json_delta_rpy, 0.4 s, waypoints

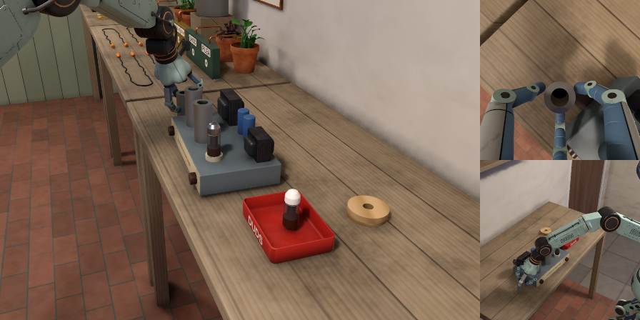R 539 512 76, 33 29 -90, 25 -94 -22, 52, tips 0 -35 147, 29 17 146, -29 17 146. Base. Camera 206 -589 502, 37 80 -47, 91 -41 2

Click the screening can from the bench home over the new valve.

{"arm": {"position": {"x": -0.1, "y": 0.2, "z": 0.2}, "grip": 0.04, "thumb": {"thumb_x": 0.0, "thumb_y": 22.3, "thumb_z": -7.6}, "index": {"index_x": -25.5, "index_y": -14.8, "index_z": -11.5}, "middle": {"middle_x": 25.5, "middle_y": -14.7, "middle_z": -11.4}}, "base": {"forward": -0.1, "left": 0.0, "turn_left": 0.0}}
